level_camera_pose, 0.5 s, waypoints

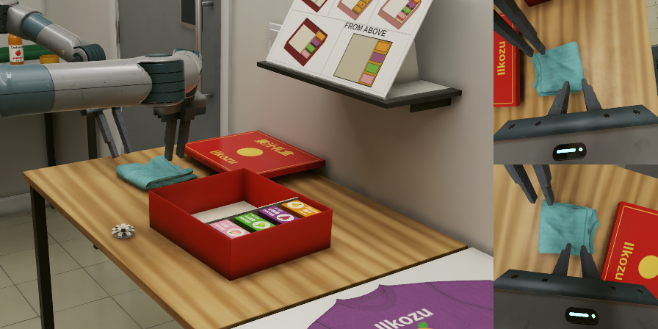R -178 638 1881, -14 97 21, 79 -2 61, 24. L -320 643 1910, 34 90 -27, -78 12 -61, 31. Base. Camera 714, 1 33 94, 100 -2 0
R456659720486597521579498561024 L420661728534590473422512439031 B500500500

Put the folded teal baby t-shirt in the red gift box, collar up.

R452659718486596524579496561027 L420661727534591475421512439031
